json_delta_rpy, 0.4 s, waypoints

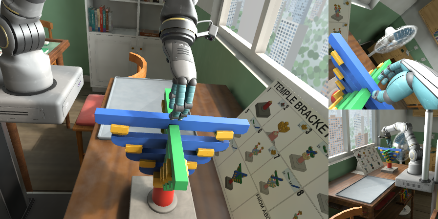R 462 -329 285, -11 -1 -99, 7 -100 0, 23, tips 12 21 105, 20 58 105, 6 57 106. Base. Camera 398 -684 493, 11 85 -51, 99 -7 10

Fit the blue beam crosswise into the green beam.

{"arm": {"position": {"x": -2.6, "y": 0.6, "z": 0.6}, "rotation": {"roll": 0.9, "pitch": -1.9, "yaw": 27.5}, "thumb": {"thumb_x": 0.2, "thumb_y": 0.1, "thumb_z": 0.0}, "index": {"index_x": 0.0, "index_y": 0.1, "index_z": 0.0}, "middle": {"middle_x": -0.1, "middle_y": -0.1, "middle_z": -0.1}}}
